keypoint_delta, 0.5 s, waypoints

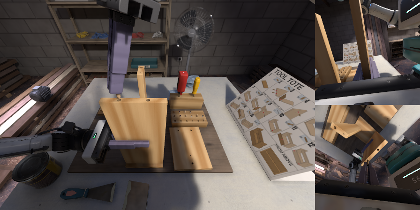R -84 132 200, -27 95 -16, 50 0 -87, 6. L -37 337 200, 100 -1 -1, -1 0 -100, 15. Base. Head 0 43. Camera 528, 0 68 73, 100 0 0

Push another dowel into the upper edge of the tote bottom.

R499514501503501494497501504 L500503500500501515499501486 B500500500 E501500
